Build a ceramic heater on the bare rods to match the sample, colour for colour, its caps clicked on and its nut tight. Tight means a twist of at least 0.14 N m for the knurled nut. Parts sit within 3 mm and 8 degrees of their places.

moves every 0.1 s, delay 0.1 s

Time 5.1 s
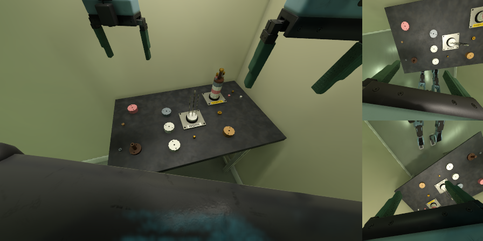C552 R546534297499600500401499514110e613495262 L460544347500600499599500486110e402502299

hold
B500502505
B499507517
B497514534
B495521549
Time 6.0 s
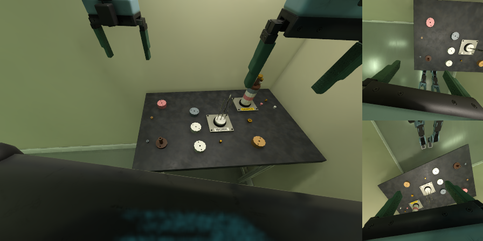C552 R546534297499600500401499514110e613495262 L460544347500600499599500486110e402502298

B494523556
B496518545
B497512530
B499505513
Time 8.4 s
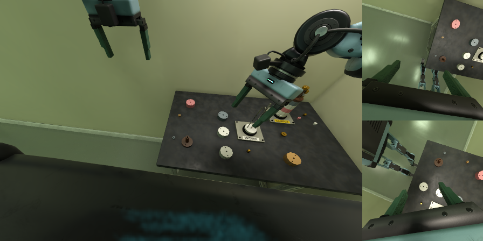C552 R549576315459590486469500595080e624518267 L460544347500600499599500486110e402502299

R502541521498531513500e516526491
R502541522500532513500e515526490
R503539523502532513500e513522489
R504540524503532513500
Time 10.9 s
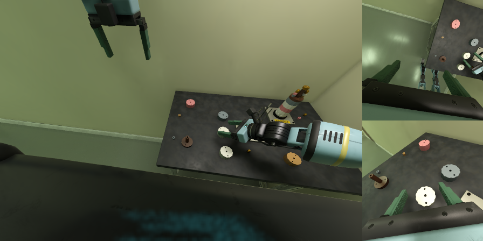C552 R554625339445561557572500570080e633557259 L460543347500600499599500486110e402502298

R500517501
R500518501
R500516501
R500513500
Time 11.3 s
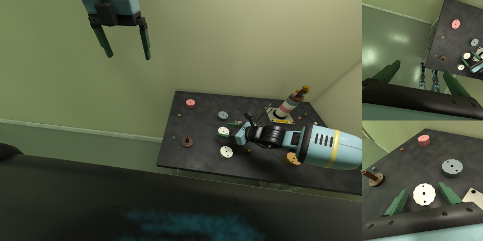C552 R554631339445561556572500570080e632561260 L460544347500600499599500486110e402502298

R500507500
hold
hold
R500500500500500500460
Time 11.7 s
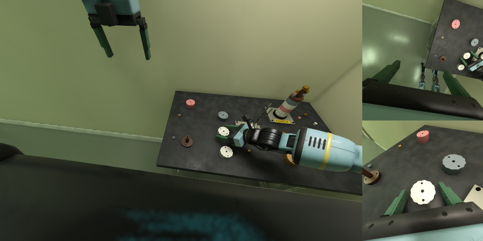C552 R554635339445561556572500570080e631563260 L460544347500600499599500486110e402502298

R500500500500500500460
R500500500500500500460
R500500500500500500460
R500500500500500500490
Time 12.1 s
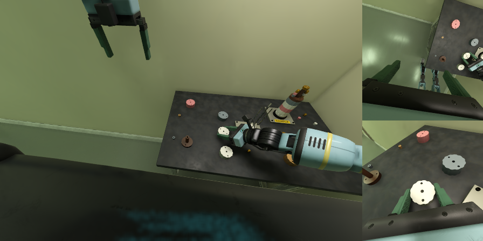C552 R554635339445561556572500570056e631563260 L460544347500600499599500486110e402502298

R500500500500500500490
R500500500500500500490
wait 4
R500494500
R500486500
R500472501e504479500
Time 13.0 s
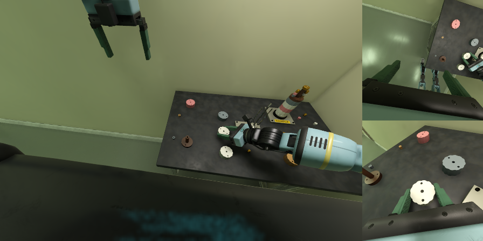C552 R554632339445561557572500570056e632562259 L460544347500600499599500486110e402502298

R500461500e506470499
R500451500e507464498
R500448499
R500443500
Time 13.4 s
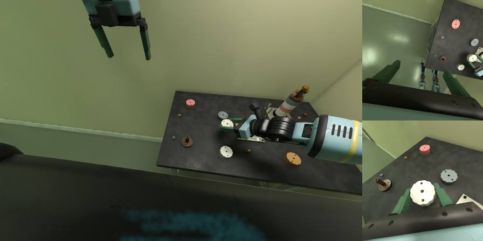C552 R554612339445561557572500570056e635548258 L460544347500600499599500486110e402502298

R500443500
R500443500e503468491
R500445499500499500500e502470490
R504451493500496500500e505480484
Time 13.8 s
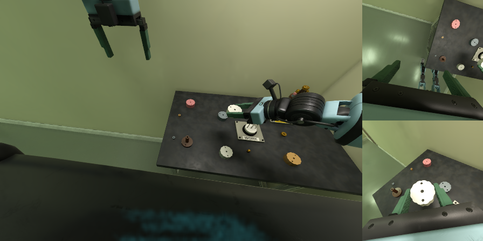C552 R554588340445561556571500570056e636534254 L460544347500600499599500486110e402502299

R510459485500493500500
R516472475500488500500
R521481469500484500500
R525492474499480500500
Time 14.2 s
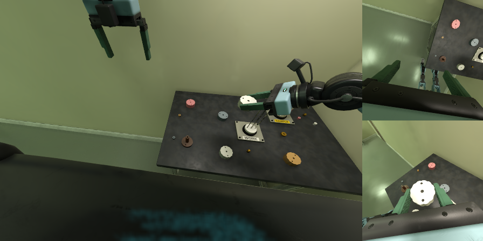C552 R561574330437562546559500581056e641535242 L460544347500600499599500486110e402502299

R528499485500478500500
R531506501500476500500
R532510515500475500500
R527510522500478501500
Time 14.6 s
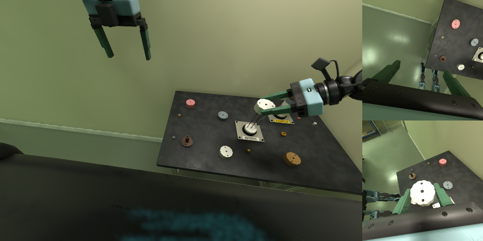C552 R574576328424562522527500596056e641539244 L460544347500600499599500486110e402502299

R522510523500483501500
R515508518500489500500
R508505511500494499500
R504503505
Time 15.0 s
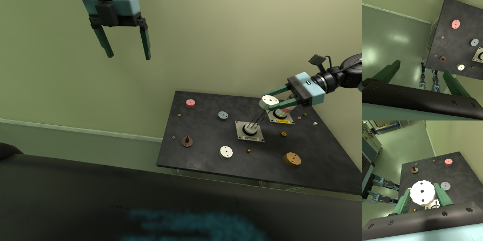C552 R580578336421561507509500600056e636540255 L460544347500600499599500486110e402502298

hold
hold
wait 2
R503500502
R508500505
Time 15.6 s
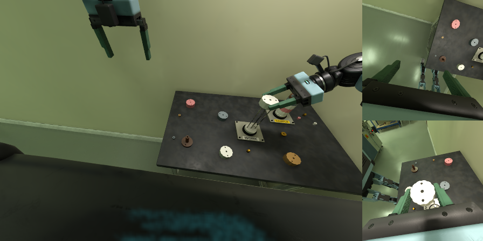C552 R581579336422562507509500600056e636540256 L460544347500600499599500486110e402502299

R513501508
R516501510
R514503509e496499508
R509505506e497499506
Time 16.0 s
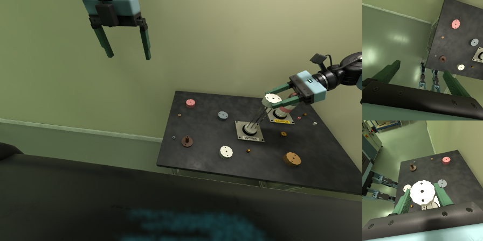C552 R587579340421561507509500600056e634541259 L460544347500600499599500486110e402502299

R505507503e498501504
R502507501500499500500
R501508500
R500508500
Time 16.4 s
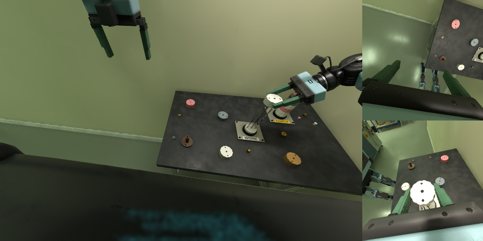C552 R589582341421561507508500600056e633541261 L460544347500600499599500486110e402502299

R500508500
R500508500
R500507500
R500505500
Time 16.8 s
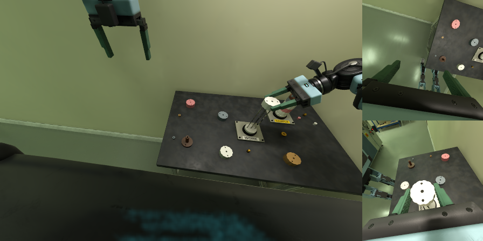C552 R589586341421561506508500600056e633543261 L460544347500600499599500486110e402502299

R500503500
hold
hold
hold
R500504500
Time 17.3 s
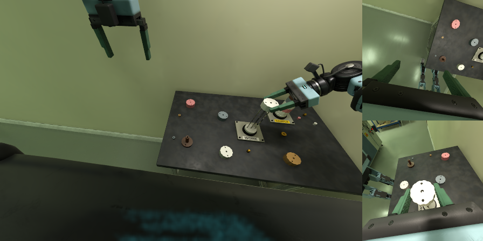C552 R589587341421562506508500600056e633543261 L460544347500600499599500486110e402502299

R500508500
R501514500
R500519500
R500529499
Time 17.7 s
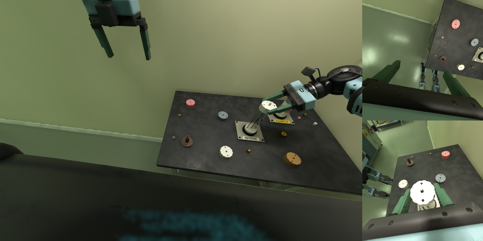C552 R589593341421562506508500600056e633546262 L460544347500600499599500486110e402502299

R500534500
R500538500
R500537500e495514506
R500538500e494514507
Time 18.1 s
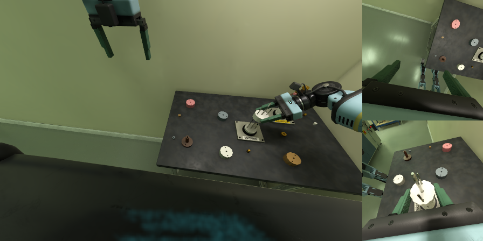C552 R589609341421561506508500600056e631553264 L460544347500600499599500486110e402502298

R500536500e492516507
R500530500e493515505
R500523500e494512505
R500519499e496509503
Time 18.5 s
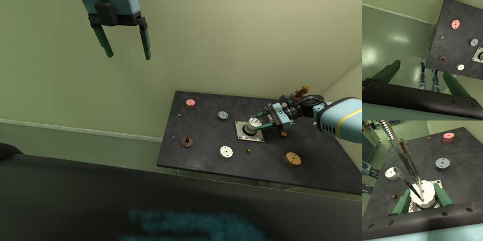C552 R589623341421562506508500600056e628559266 L460544347500600499599500486110e402502299

R500511501500501500514
R500506500
R500502500500500500500
hold
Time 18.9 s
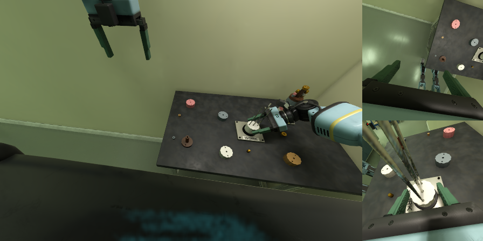C552 R589626341421561507509500600070e627561267 L460544347500600499599500486110e402502299

hold
hold
R507496499
R515491498
R525483498
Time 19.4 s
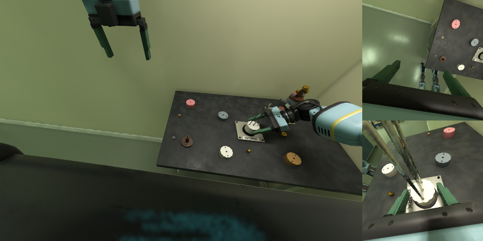C552 R592624341421562507509500600070e628560266 L460544347500600499599500486110e402502298

R530475498
R524462498
R513451499
R505444500e509473492
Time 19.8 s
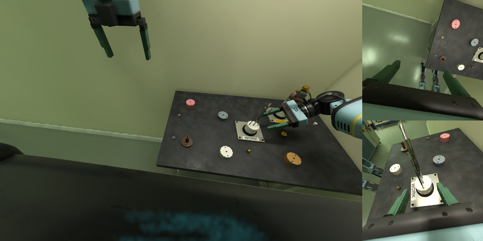C552 R601609340421561507509500600070e631553263 L460544347500600499599500486110e402502298

R500441500e507472492
R497441499e506474491
R493445497500502500510
R482458491500505500500
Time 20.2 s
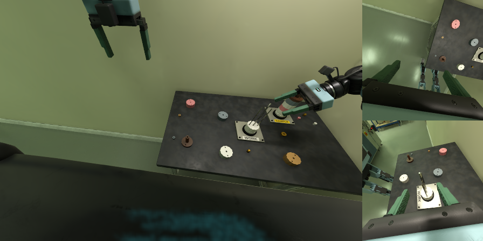C552 R600584339422562508510500599077e634542259 L460544347500600499599500486110e402502299

R470471485500508500500
R461485480500510501500
R456495478500512501500
R450499481500514500500
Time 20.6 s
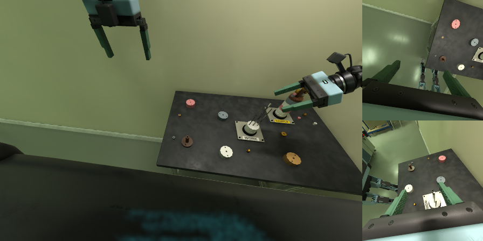C552 R587576333423562517522500598080e639539249 L460544347500600499599500486110e402502299

R445500487500516500500e504494486
R444500499500517501500e499489501
R446501514500518500500
R450501527500518500500
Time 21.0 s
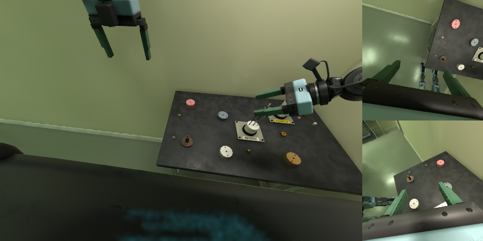C552 R561576331431562538548500588080e640535246 L460544347500600499599500486110e402502299

R455500537500517501500
R459500544500516500500
R463501550500516500500
R466501553500516500500e454471549
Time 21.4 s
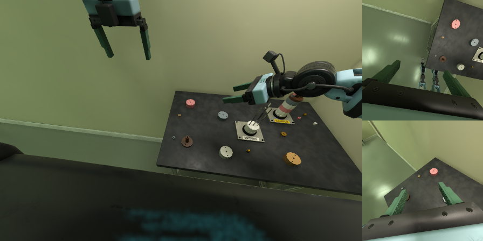C552 R542576349442562553568501574080e627524266 L460544347499600499599500486110e402502299

R468501554500516499500
R469499555501515499500
R469500556501515500500
R469501555501516500500e447507537
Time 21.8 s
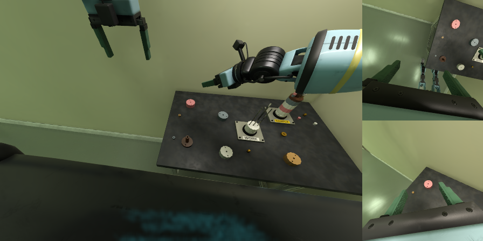C552 R528575372454562564582501557080e606520284 L460544347500600499599500486110e402502299

R469502555500516499500e442508533
R472508549500514499500e444514528
R479520538501511500500e454521521
R487536526501508500500e467528516
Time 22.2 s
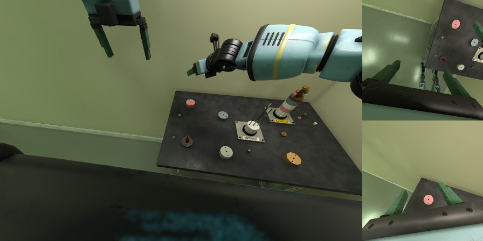C552 R516580392467562571591501541080e584526297 L460544347500600499599500486110e402502299

R495551514e479534512
R499561505e488539508
R501561502e491541504
R500561500e491543503
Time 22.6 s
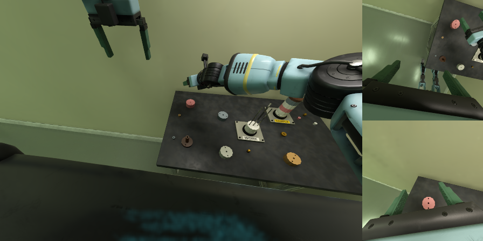C552 R514604395470562573593501538080e577541300 L460544347500600499599500486110e402502299

R501555500e490541501
R500544500e491533499
R501528501
R500518499
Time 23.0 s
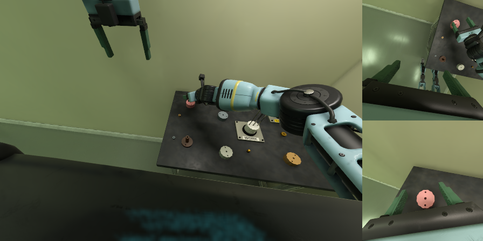C552 R515623395470562573593501537080e573555300 L460544347500600499599500486110e402502299

hold
hold
hold
hold
R500507500
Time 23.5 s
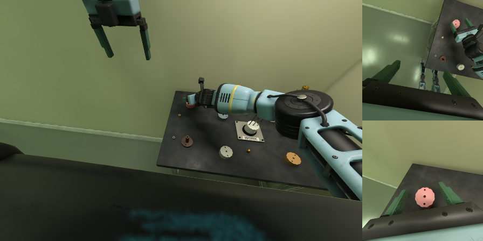C552 R514624395470562573593501537080e573557300 L460544347500600499599500486110e402502299

R499514500
R499519500
R499518500
R499517499
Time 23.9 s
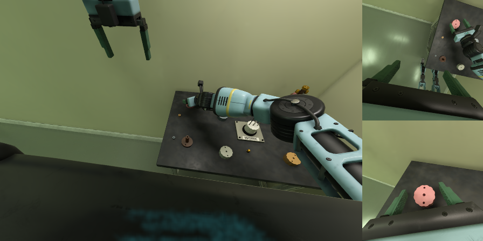C552 R514630395470562573593501537080e570562299 L460544347500600499599500486110e402502299

R500513500
R500508500
R500503500
hold
